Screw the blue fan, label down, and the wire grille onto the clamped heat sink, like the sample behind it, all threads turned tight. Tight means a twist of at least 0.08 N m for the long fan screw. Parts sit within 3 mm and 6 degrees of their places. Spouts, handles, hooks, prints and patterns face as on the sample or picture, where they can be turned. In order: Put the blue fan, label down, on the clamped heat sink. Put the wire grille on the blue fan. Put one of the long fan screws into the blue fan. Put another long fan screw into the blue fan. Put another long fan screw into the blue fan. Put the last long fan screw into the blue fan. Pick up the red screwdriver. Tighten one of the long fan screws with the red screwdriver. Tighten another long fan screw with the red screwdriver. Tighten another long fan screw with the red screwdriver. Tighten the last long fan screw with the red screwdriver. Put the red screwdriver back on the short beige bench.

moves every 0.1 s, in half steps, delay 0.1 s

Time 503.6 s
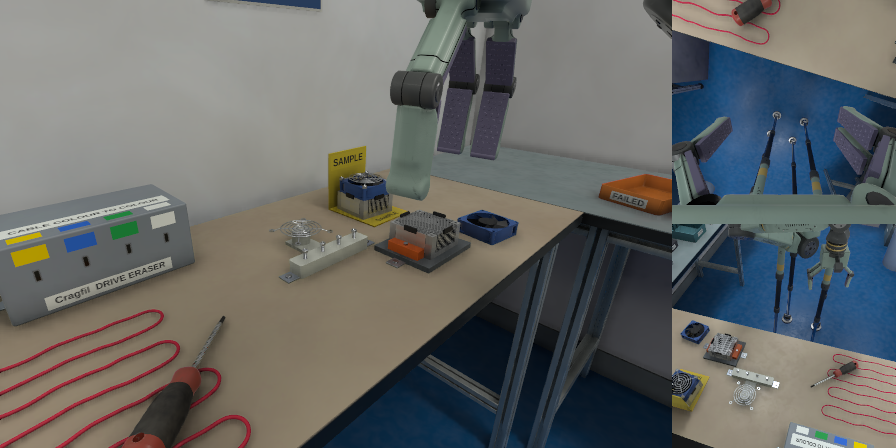C524 R518518312494600499550504586120e594487359

hold
B505499500
B518498500
B534496500
B545495500
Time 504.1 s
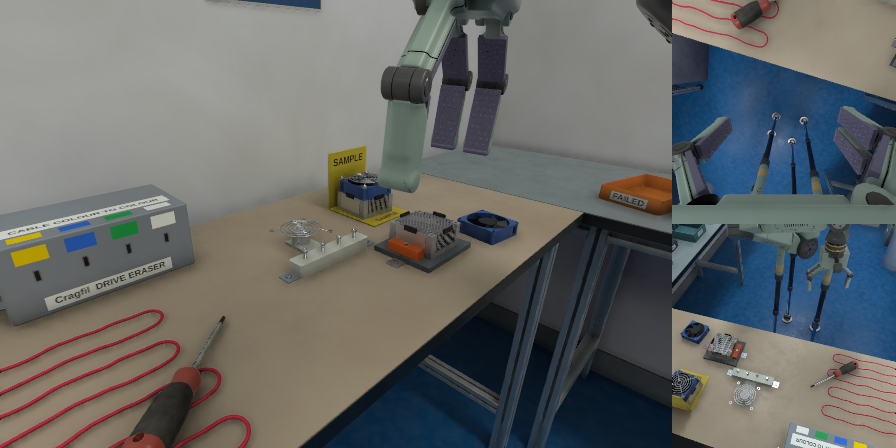C524 R516517315494600499550504587120e592487361

B544494500
B533496500
hold
hold
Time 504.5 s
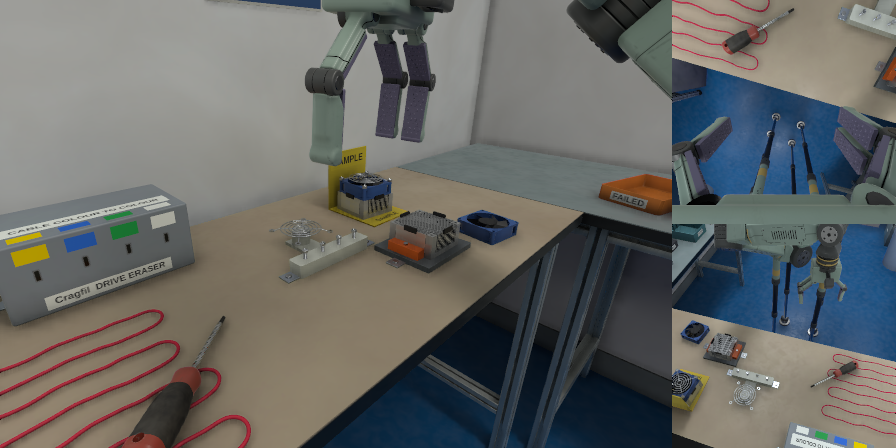C524 R507518330494600498550504586120e582487376

hold
hold
hold
hold
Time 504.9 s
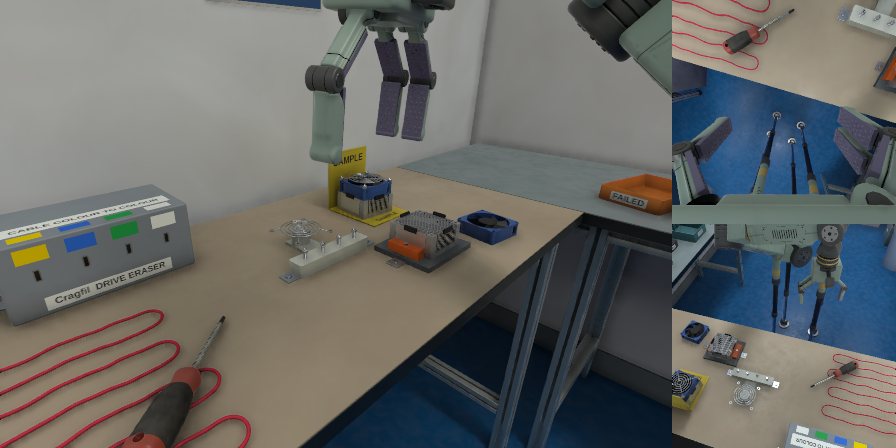C524 R507518329494600499550504586120e583487376

hold
hold
hold
R513506518501504501500
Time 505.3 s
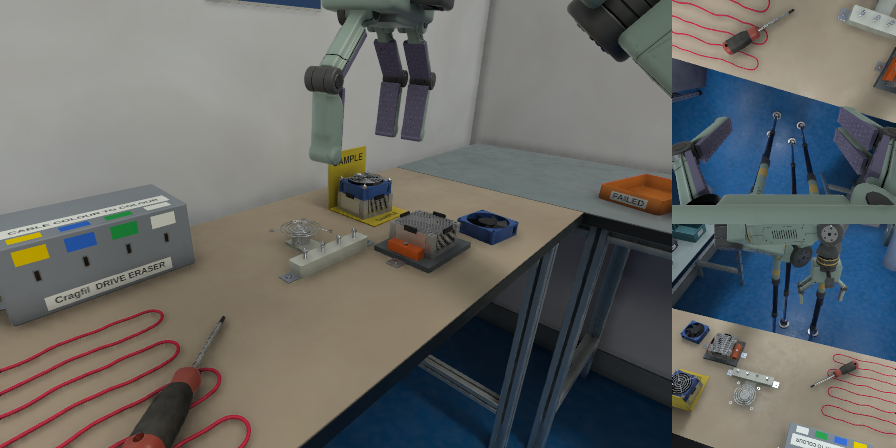C524 R507518329494600499550504586120e583487376

R528514540504508504500
R545522563507512504500
R554526577509516505500
R560530586509518505500
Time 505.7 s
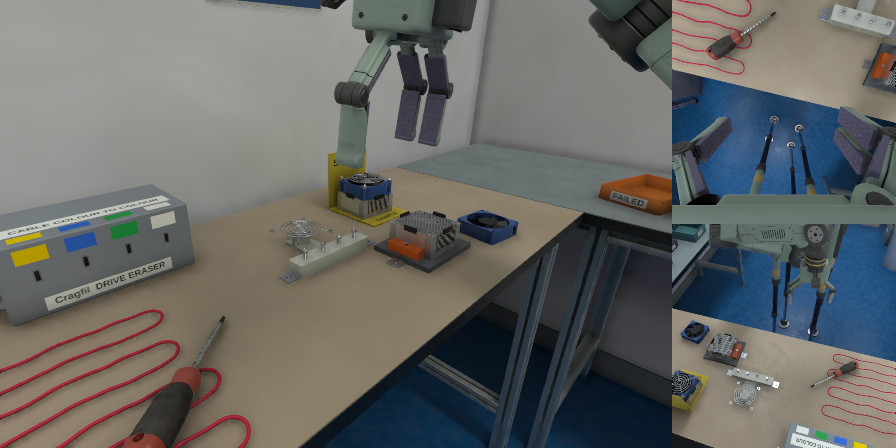C524 R515522340491600503557502582120e596491378

R564530590509518505500
R564530590512518505500
R563530588512518505500e605520481
R564530590512518505500e605516472
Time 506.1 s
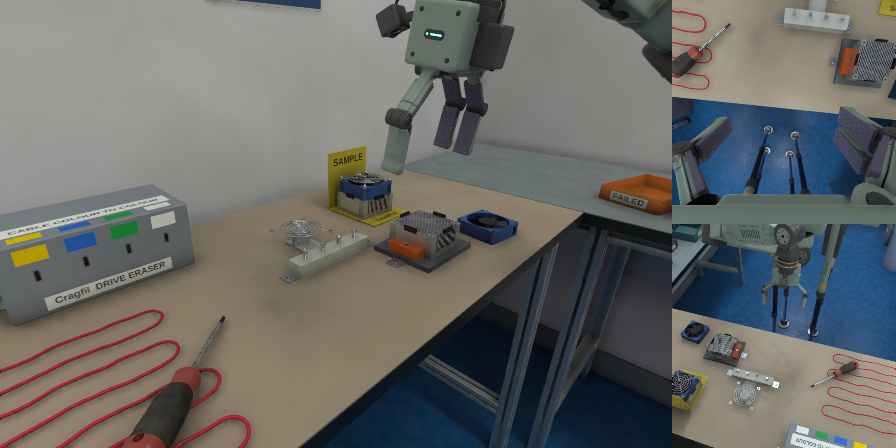C524 R528528359487599512567500574120e617499378

R564530590509518505500
R563530588510518507500e589524466
R563532591510520507500e588512456
R564530590512520505500e578516458
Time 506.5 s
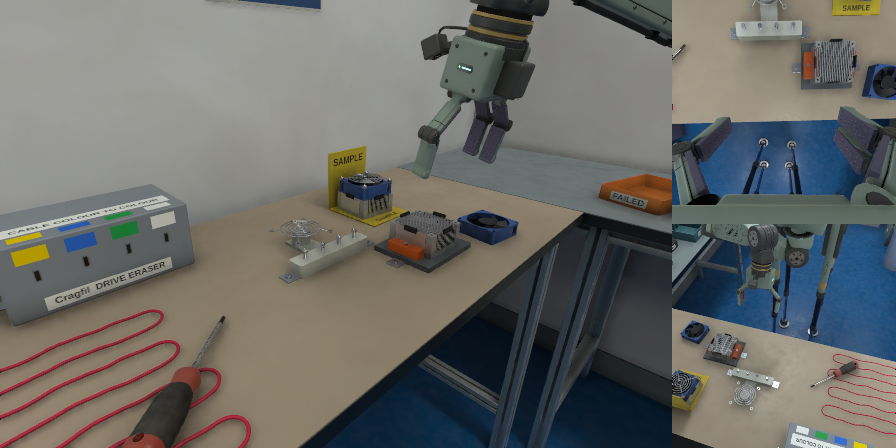C524 R540534375485597519575499566120e632503373

R563528588512518505500
R563530588512518505500
R563530588510518507500
R563530588510518507500
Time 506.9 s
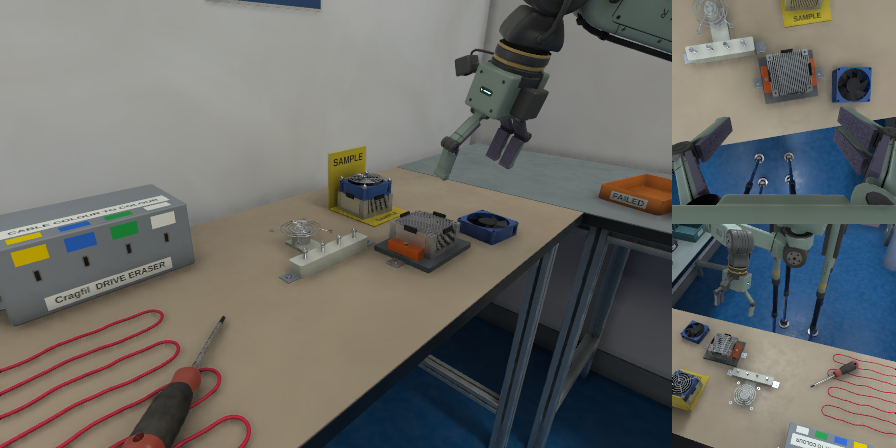C524 R554541396484594528584498555120e649511364

R561530590510518507500
R564530590512520505500
R564530590512520505500
R561528587510518507500
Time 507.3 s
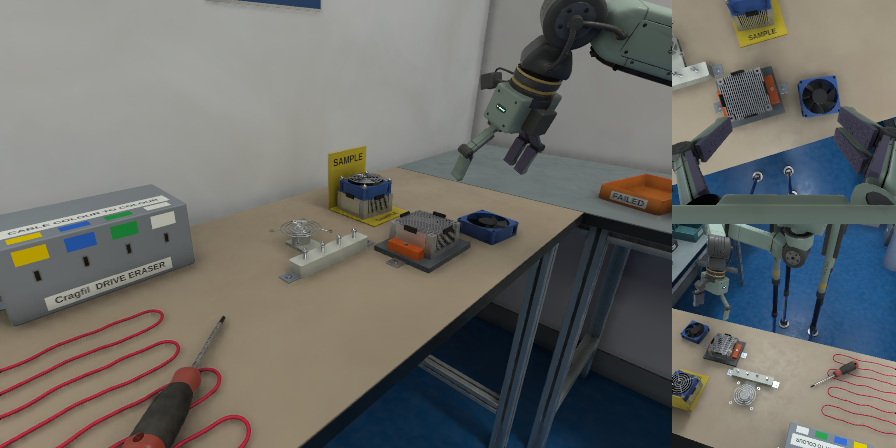C524 R567547414484591537590499543120e657518359

R558528584510516507500
R548524569509514505500
R536518552506512503500
R519508529504508501500
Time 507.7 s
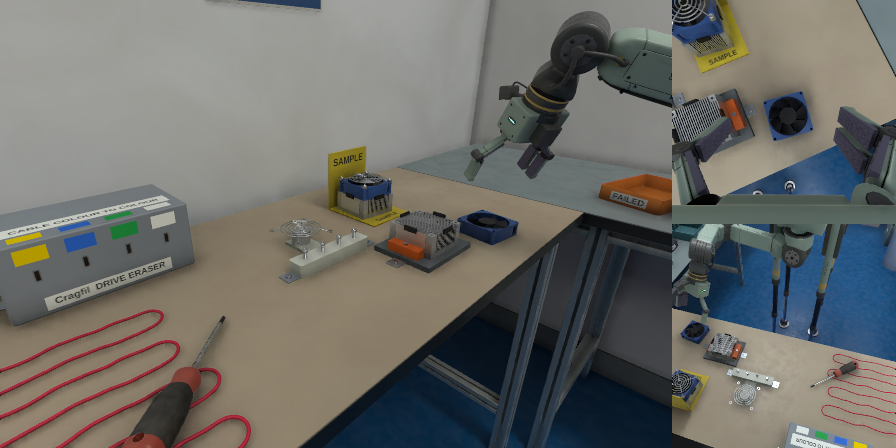C524 R577552428484589543594500534120e660523356

R506502511
hold
hold
hold
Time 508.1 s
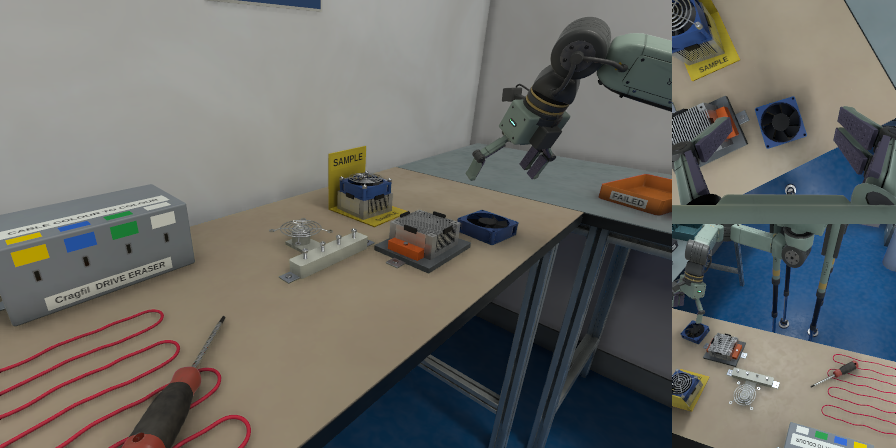C524 R579552430485588544595500532120e660524356

hold
R499508499500494500500
R499518499501486501500
R500530497501480501500
R500536494501476501500
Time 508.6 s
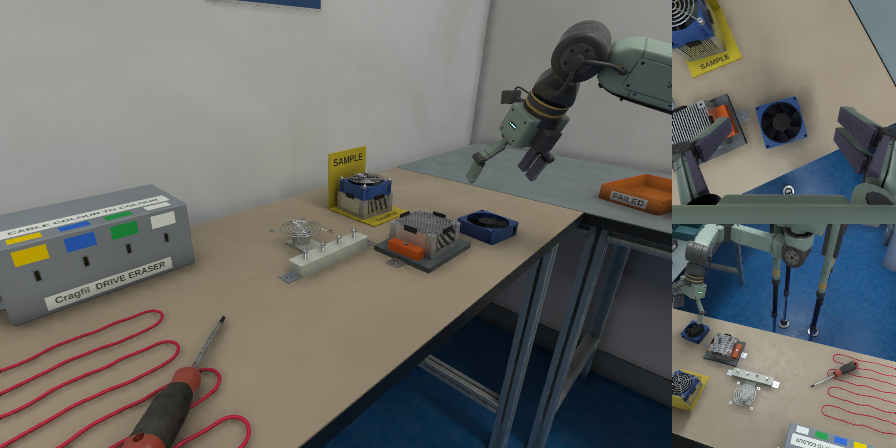C524 R578554430483588544593500536120e661526355

R500540494503472500500
R500540494504472501500
R501534496501476501500
R500524497501484501500
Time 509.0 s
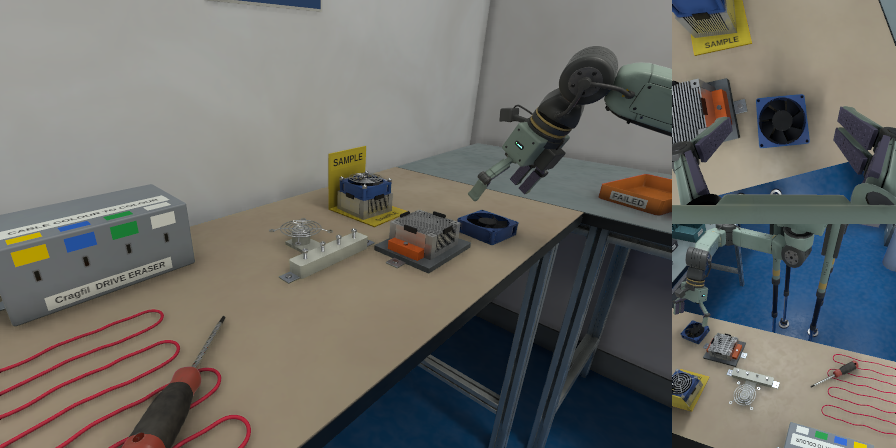C524 R578563429473587541584500555120e664535351

R501512499500492500500
R501504499
R500500500
hold
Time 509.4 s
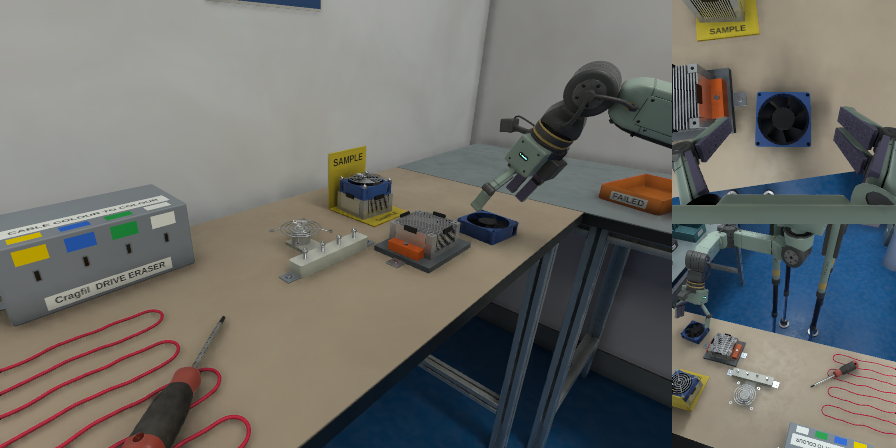C524 R578565429471587540580500559120e665536350

R500502500500500500479
R500510500
R500520500
R500530500
R499534499
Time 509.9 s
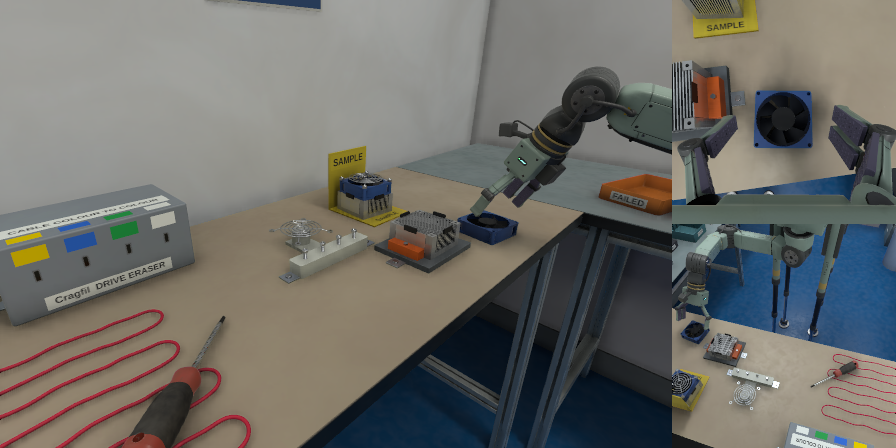C524 R578568429471587540580500559107e665537350

R499534499
R500530500
R500524500
R500516500
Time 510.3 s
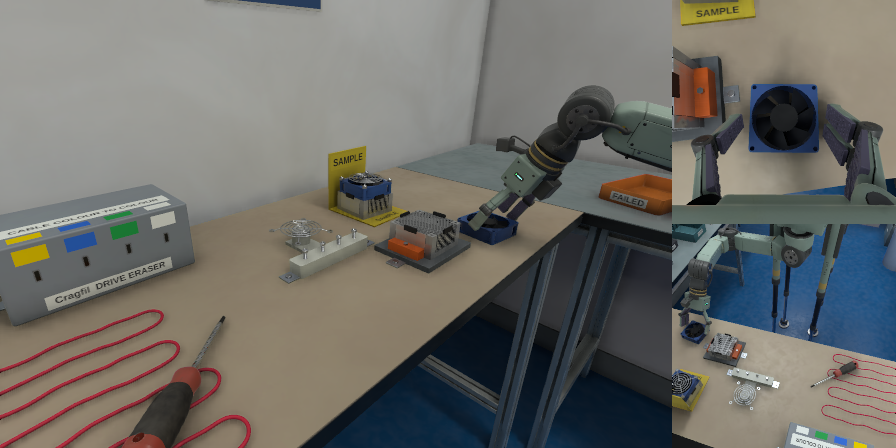C524 R578574429471587540580500559099e665541349

R500508500
hold
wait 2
R500500500500500500480
hold
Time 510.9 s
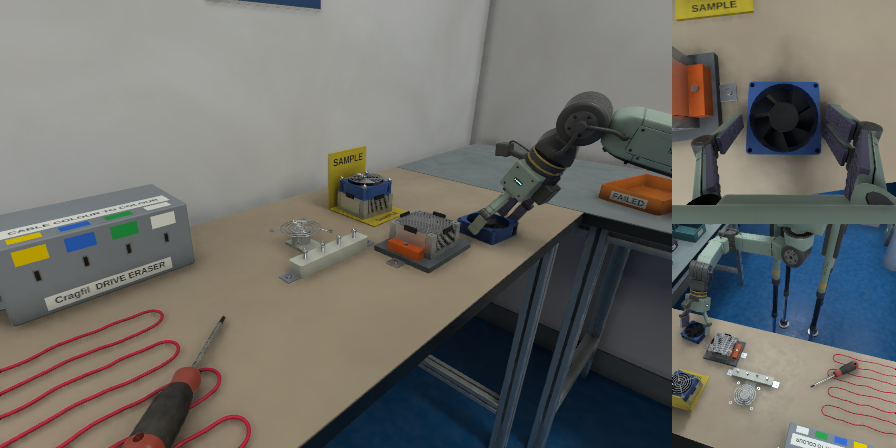C524 R578576429471587540580500559099e665542349

hold
hold
hold
hold
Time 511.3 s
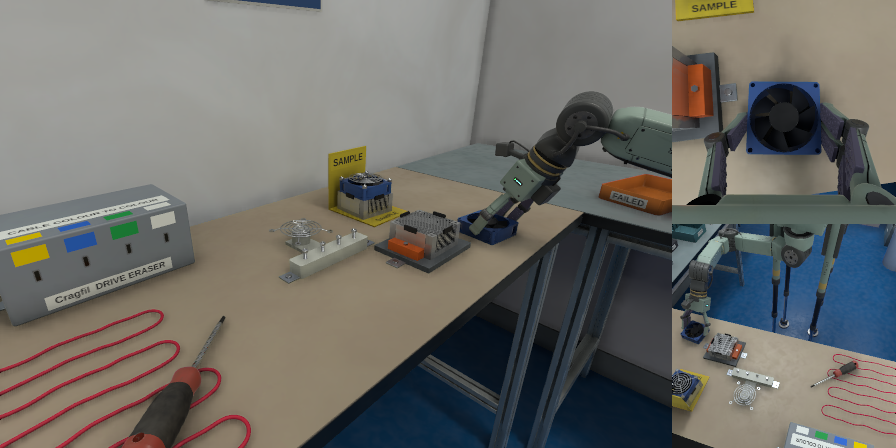C524 R578576429471587540580500559085e665542349

hold
R500500500500500500492
hold
hold
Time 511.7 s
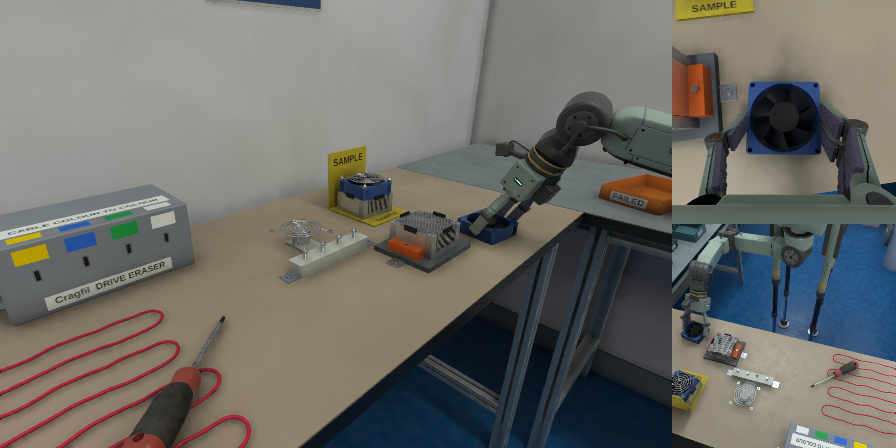C524 R578576429471587540580500559084e665542349

hold
hold
R500482500
R499462499
R493440493500498500500
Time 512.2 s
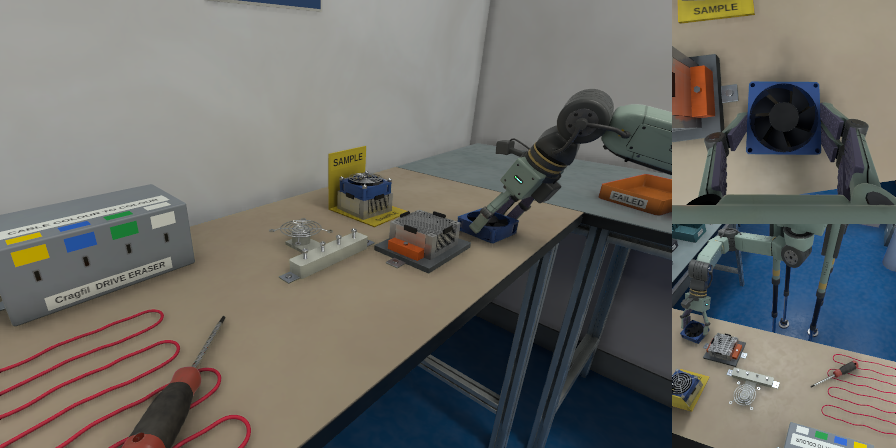C524 R578574429471587540580500559084e665542349

R484428485500494500500
R468424470500488500500
R453430456500484500500
R452446455500482500500
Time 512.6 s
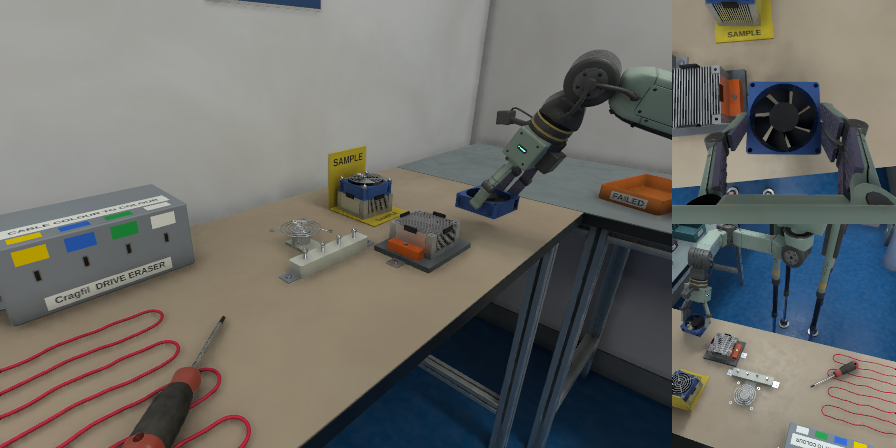C524 R574560424469587538577500564084e664534351

R460460463500484500500e488486516
R479480481
R491492492
R499500499
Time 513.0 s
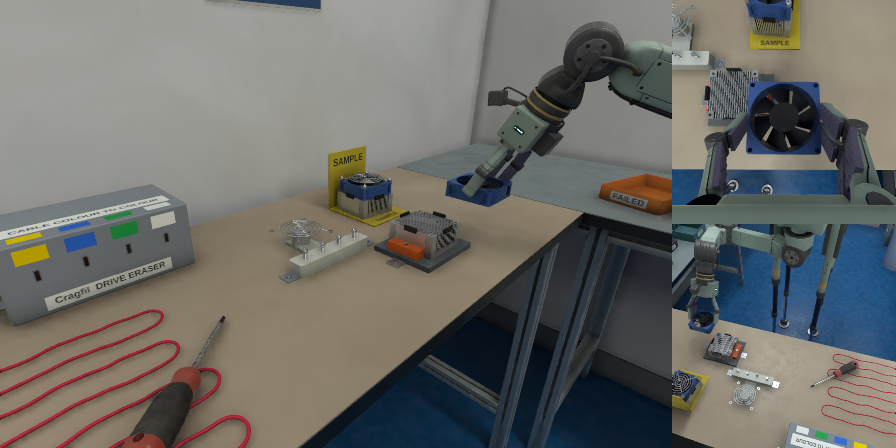C524 R567553418466587535571499570084e662530354

hold
R497502500
R483502495
R464504489
R441506481
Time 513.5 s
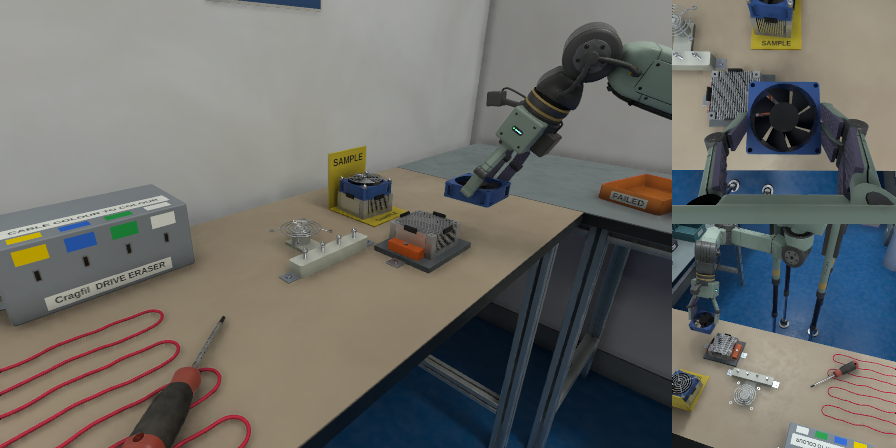C524 R565553417466587535571500570084e660530356

R426510477
R418512476
R424514476
R443516482
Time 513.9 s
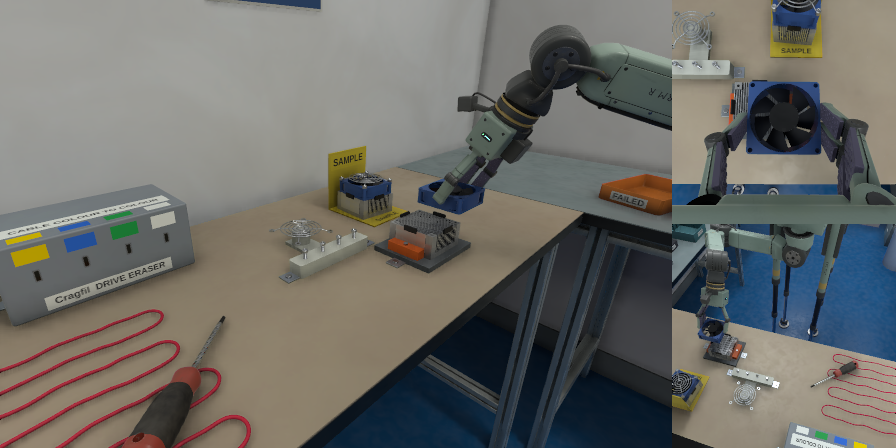C524 R550555413466587535571499570084e652527365

R463518487
R481520494
R493516496
R500510500
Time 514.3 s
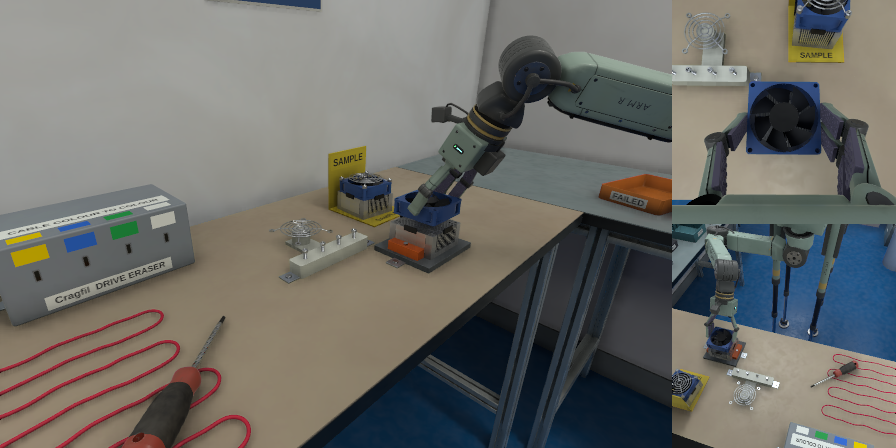C524 R543559410466587535571500570084e649527367

hold
hold
hold
R500500500
R500504500
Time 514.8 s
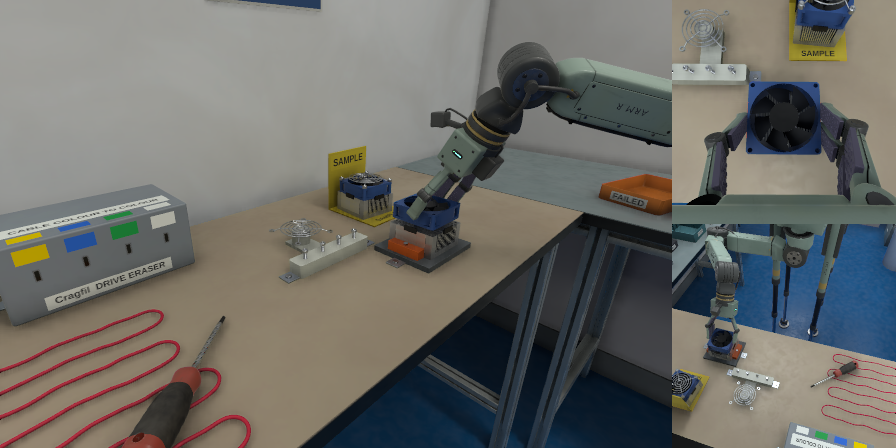C524 R543560410466587535571500570084e649528367

R501506499
R501508499
R500506500
R500508500
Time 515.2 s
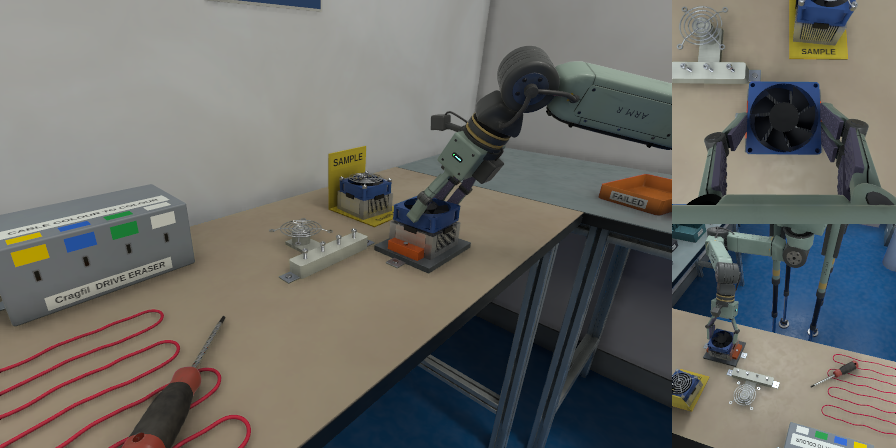C524 R543561410466587535571500570084e649529367

R500508500
R500508500
hold
R500504500
R500500500
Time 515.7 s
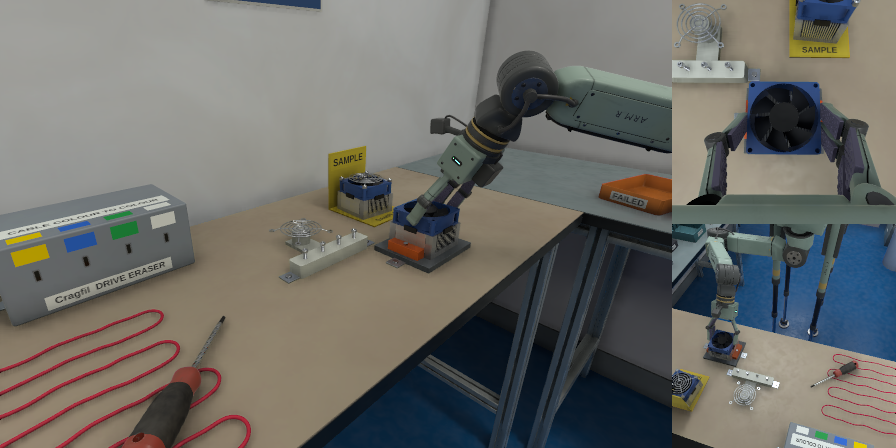C524 R543563410465587535571500570084e649530367

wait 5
R500500500500498500512
hold
hold
hold
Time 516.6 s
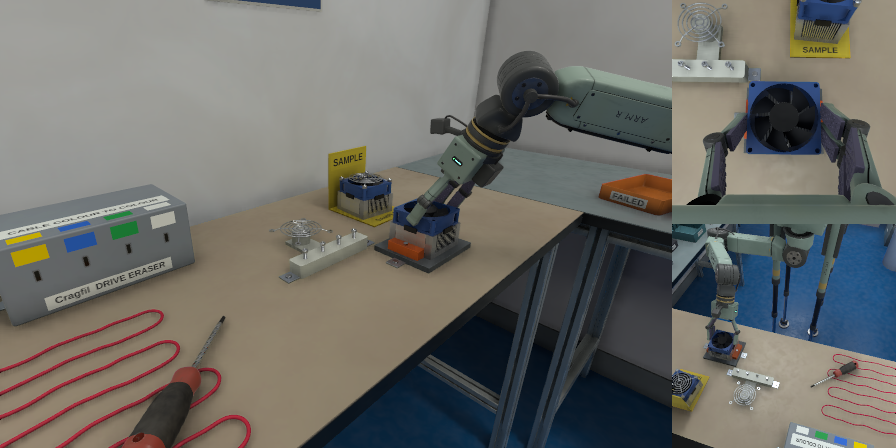C524 R543563410465587535571500571089e649530367

hold
hold
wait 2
R499484499
R497466497
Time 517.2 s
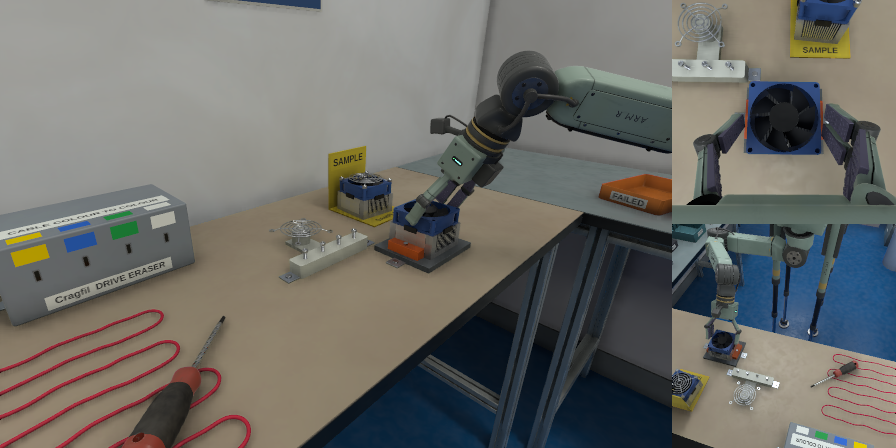C524 R543562410465587535571500571096e649529367

R489450498
R479446497
R470452494
R471464493
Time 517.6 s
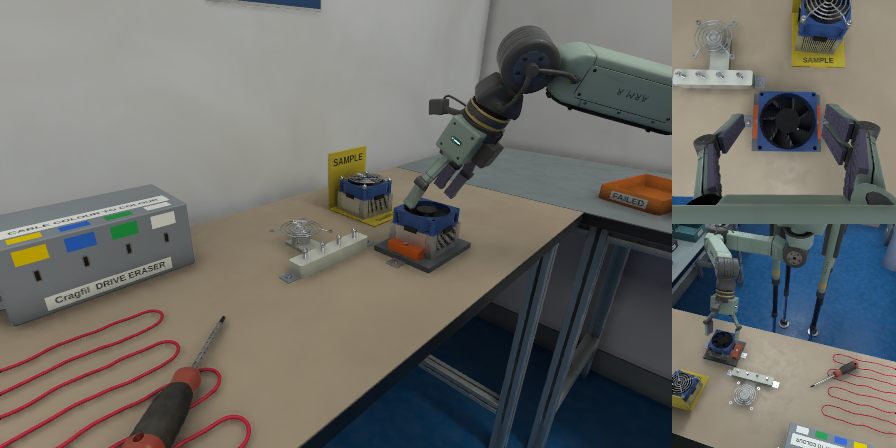C524 R540552410465587535571500571096e645523369

R483480495
hold
hold
hold
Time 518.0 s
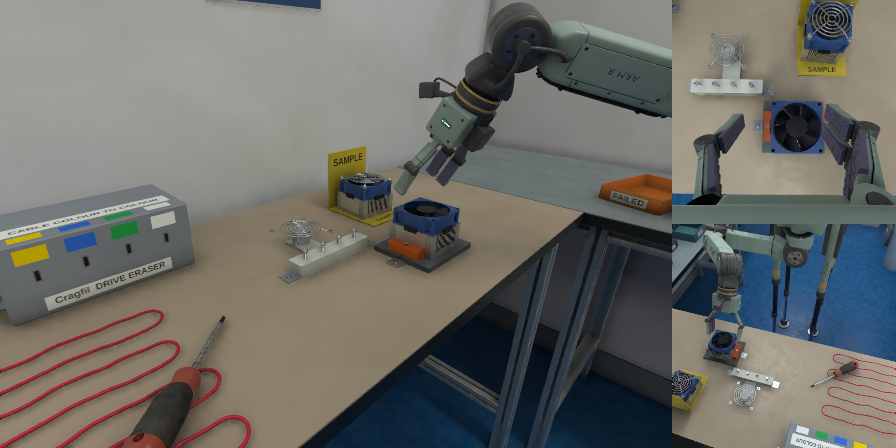C524 R537549409465587535571500571096e643521371

R476504502496500496500
R451508506490500490500
R421514511484500485500
R404518515479502481500
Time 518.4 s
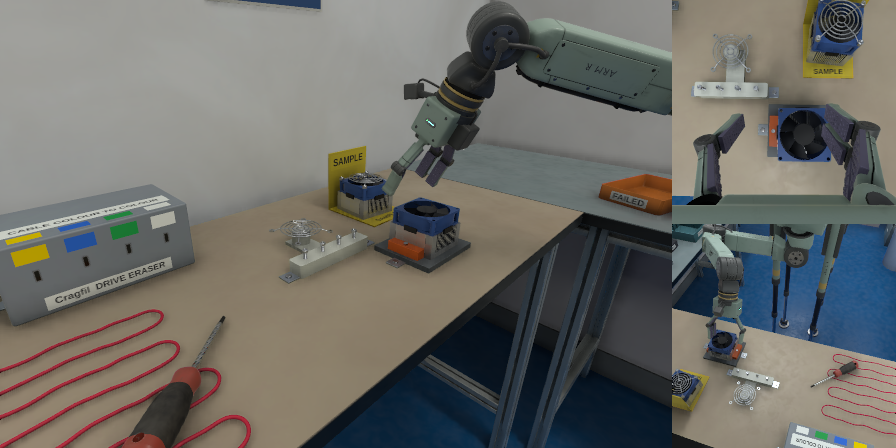C524 R530550409469590531571500571096e638519374

R394518514479502478500
R392520514479500478500
R397526514481500479500
R403534513481500482500
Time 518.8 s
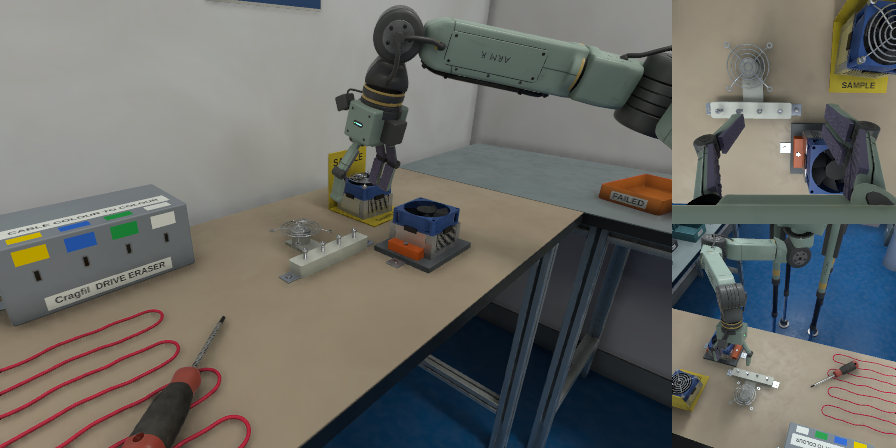C524 R509554412484597516571500570096e609513384

R407540512481500482500
R416542512482500484500
R430536508488500486500
R447528508493500490500
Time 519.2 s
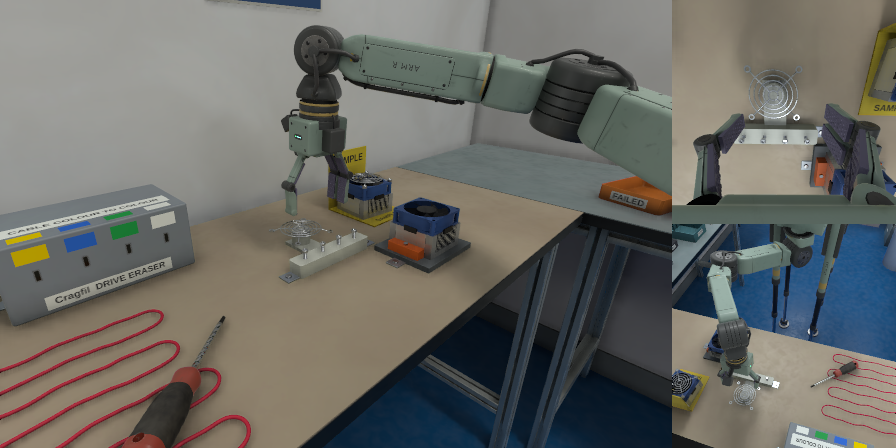C524 R490562415497600502571501570096e581514385

R472514507496500496500
R492506503499500499500
hold
hold
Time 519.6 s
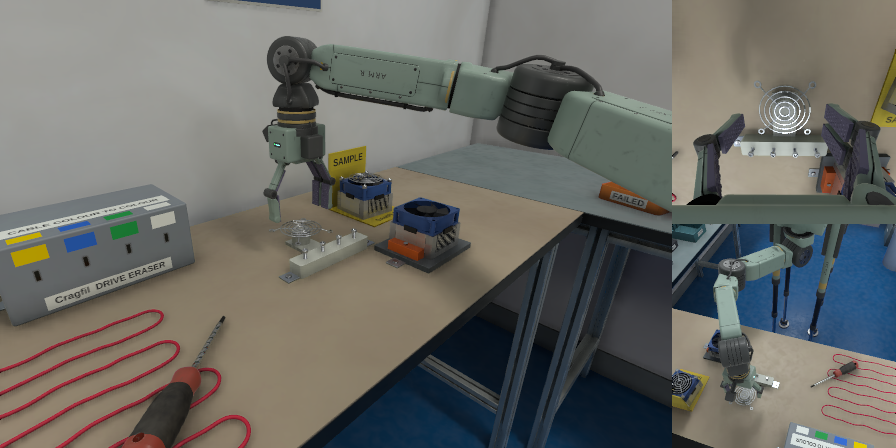C524 R485565415500600499571500570096e568516383

R501508501501500501490
R501516501
R501526501
R500528500
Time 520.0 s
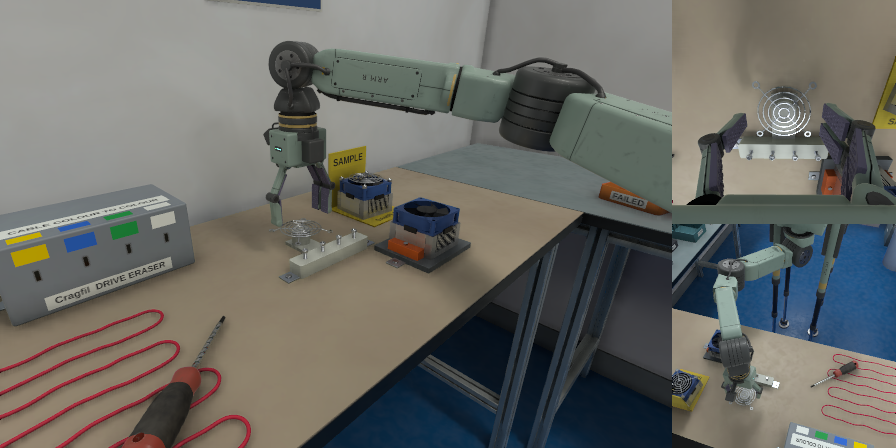C524 R485567416500600500571500570088e569516383

R500526500
R500518500
hold
hold
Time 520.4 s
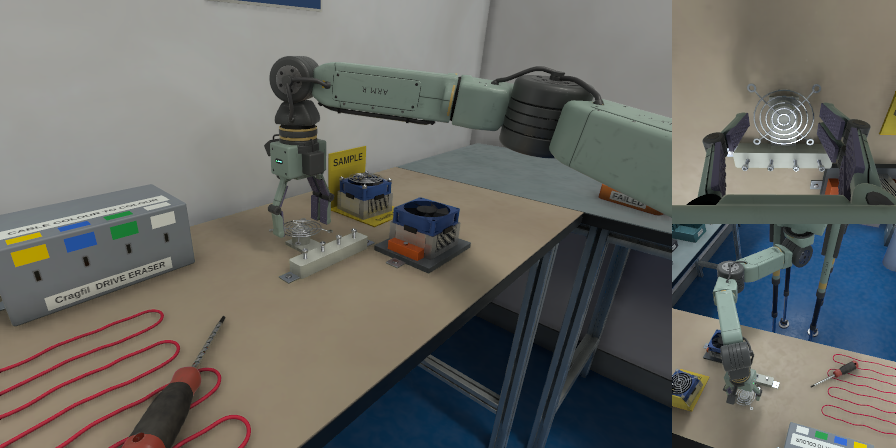C524 R485571416500600500571500570087e570519384

hold
R500500500500500500485
hold
hold
hold
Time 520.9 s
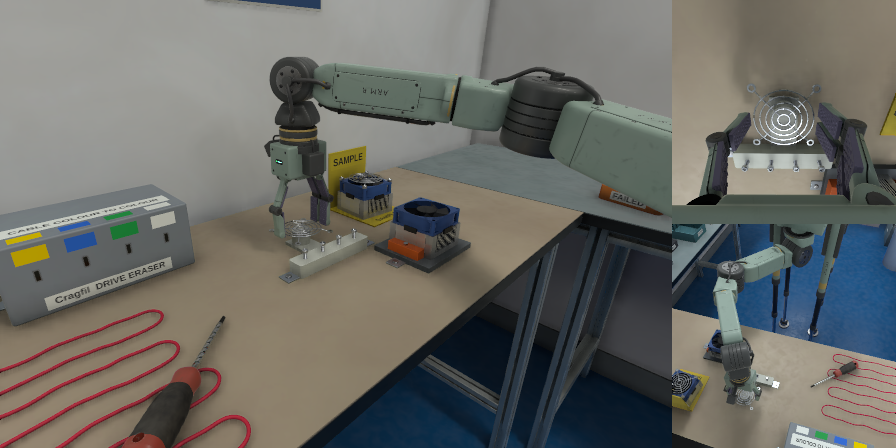C524 R485571416500600500571500570080e570519384

hold
R499500499500500500495
hold
hold
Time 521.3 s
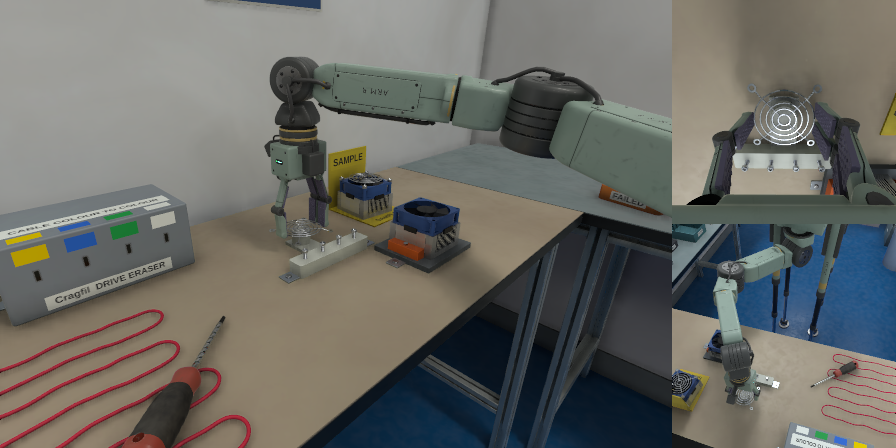C524 R485571415500600500571500570074e570519384

hold
R501486501
R503468500
R515448498
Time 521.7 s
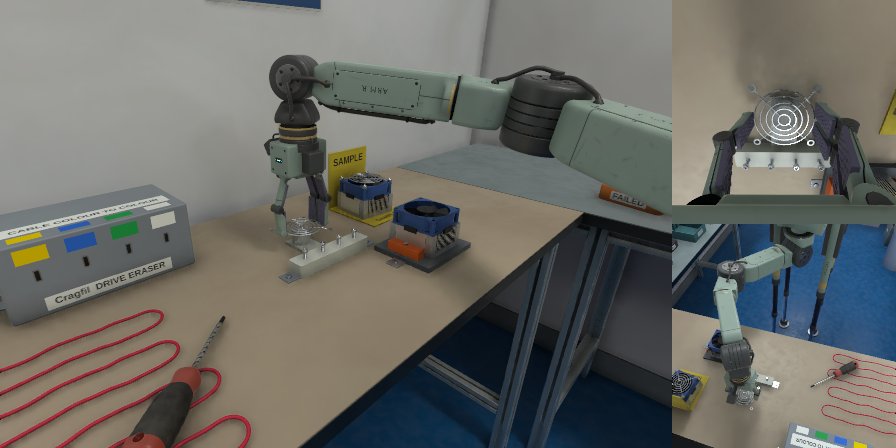C524 R485570416500600500571500570074e570519384

R532438497
R558436496
R578438496
R595450495499498499500e589484507
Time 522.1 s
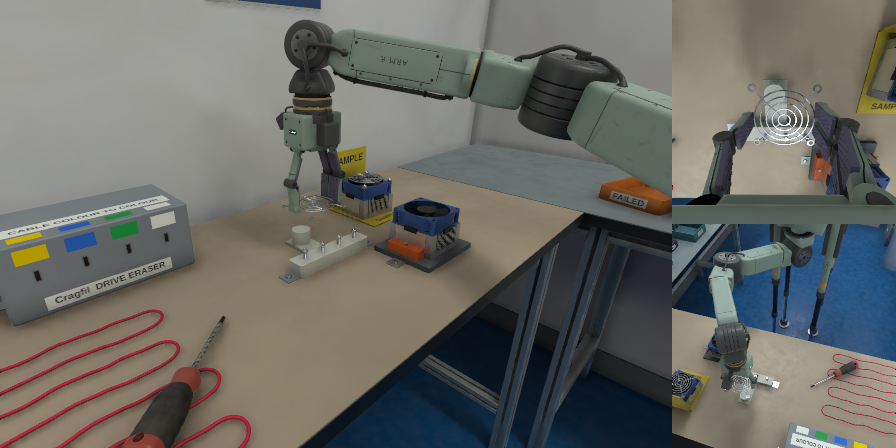C524 R494558415499600501571500570074e576513384

R603462492
R607480493
R610488493e606472486
R613494493e611472478
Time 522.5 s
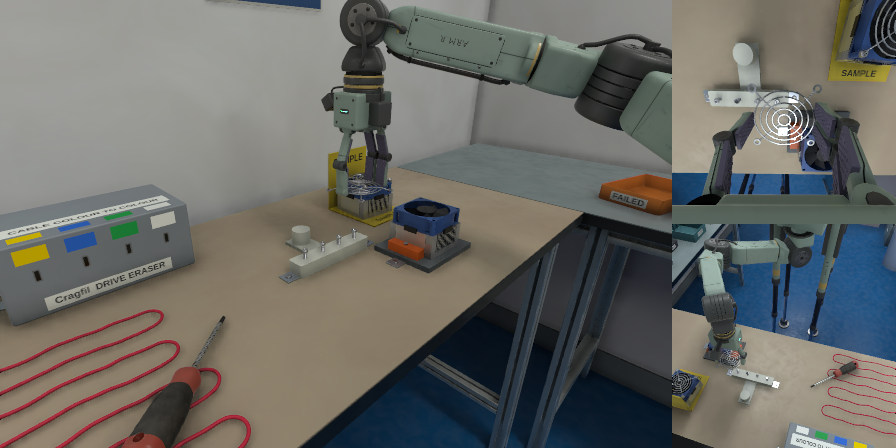C524 R515551414499600501571500571074e596510385

R611496492e605484475
R599502494
R578508496
R551514495
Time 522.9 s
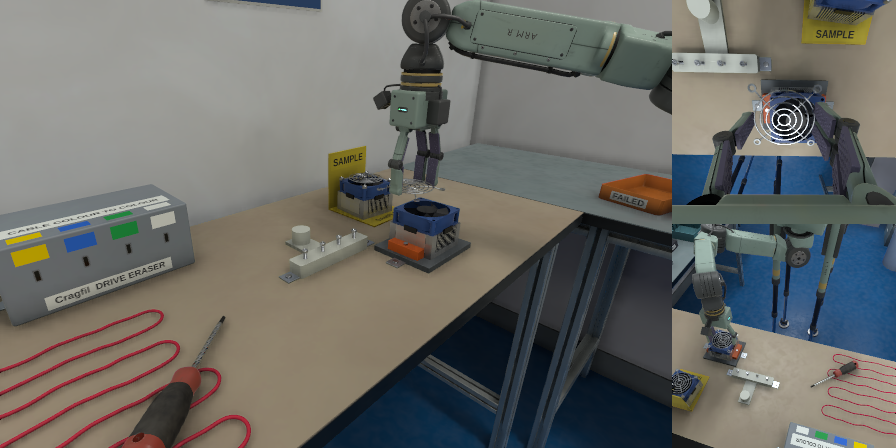C524 R536550412499600500571500571074e617506380

R527512498
R510508501
hold
R500500500
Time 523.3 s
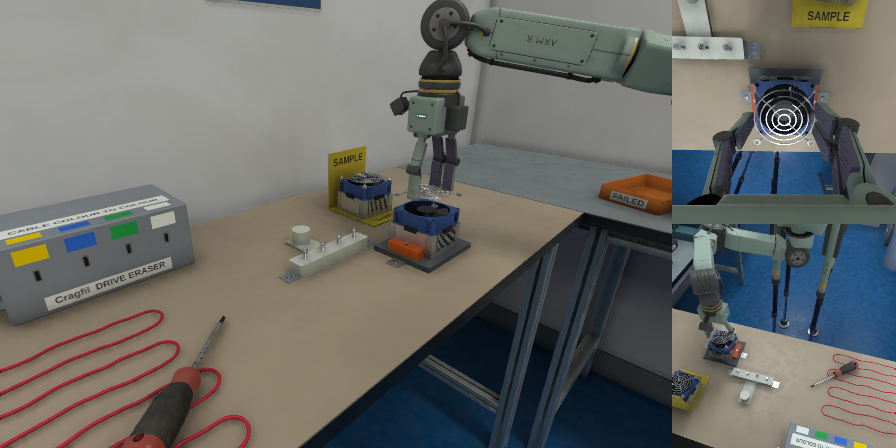C524 R541552412500600500571500571074e623508378

hold
R500500500
R500506500
R500510500
R501512499
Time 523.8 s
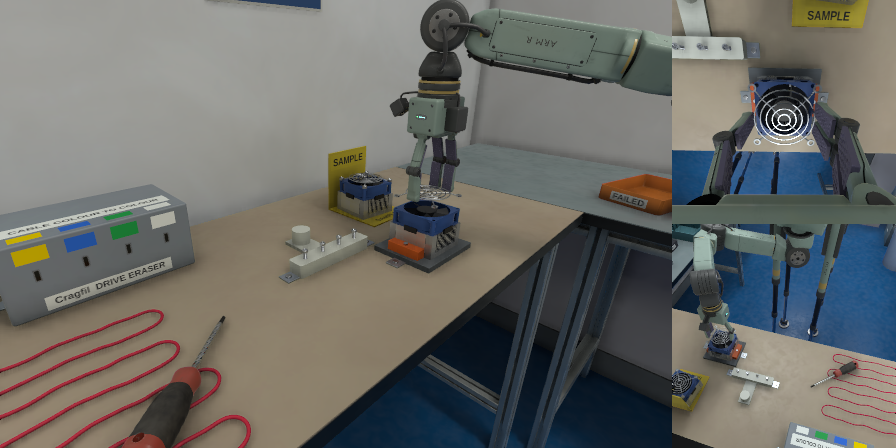C524 R541553412500600500571500571074e624508379

R501512499
R500512500
R500510500
R500510500
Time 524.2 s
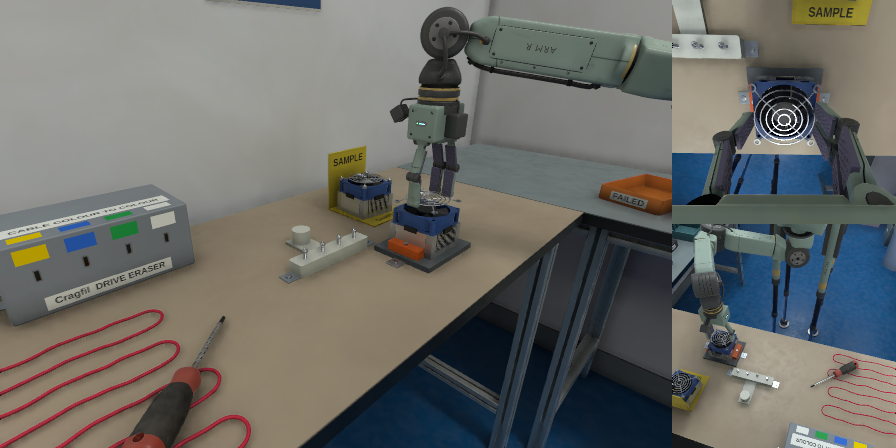C524 R541555412500600500571500571074e624509379

R500510500
R500510500
R500510500
R500510500
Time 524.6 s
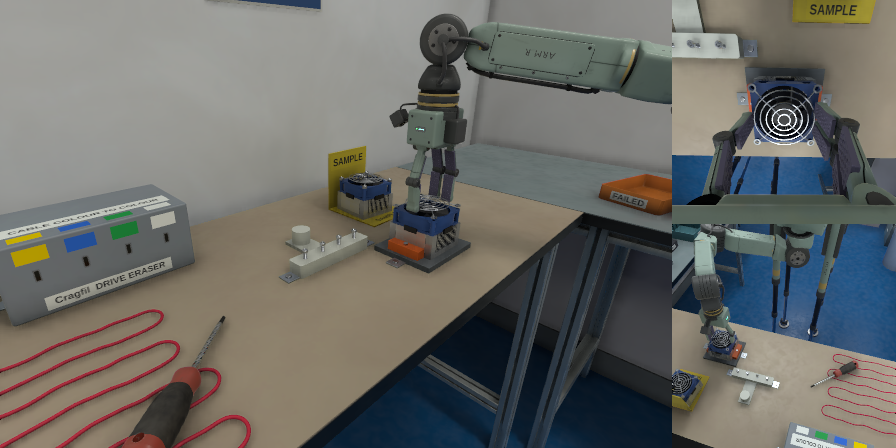C524 R541558412500600500571500571074e624510379

R500510500
R500500500
hold
hold
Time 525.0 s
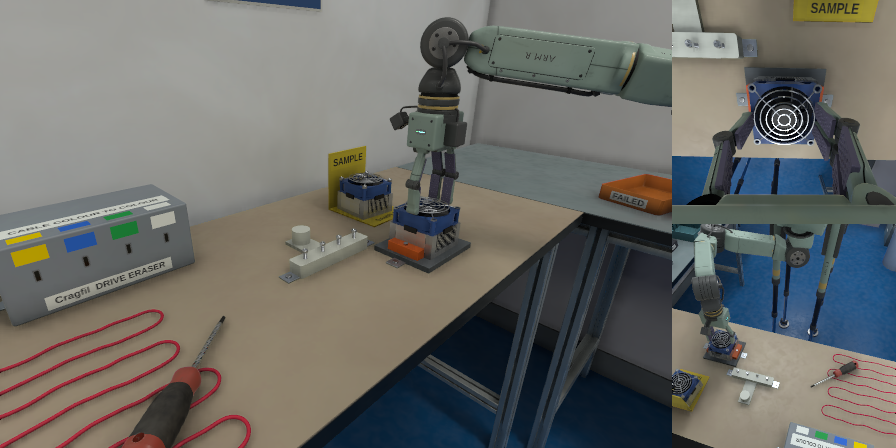C524 R541558412500600500571501571074e625511379

hold
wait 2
R500500500500500500510
R500500500500500500509
hold
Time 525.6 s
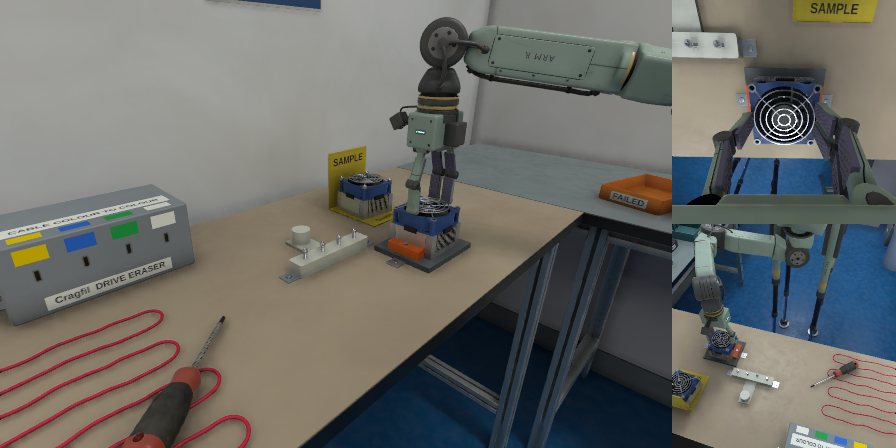C524 R541558412500600500571500571076e625510379

hold
hold
hold
R500502500
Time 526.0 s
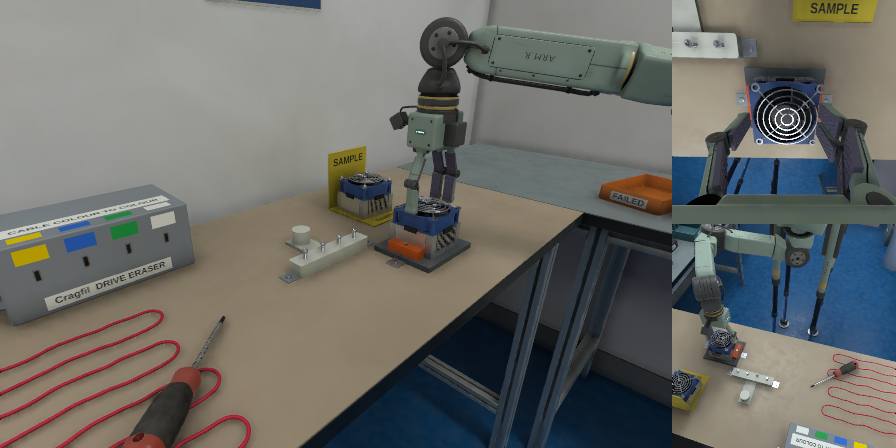C524 R541558412500600500571500571083e625510379

R500504500
R501506501
R503504503500502500500
R503500503
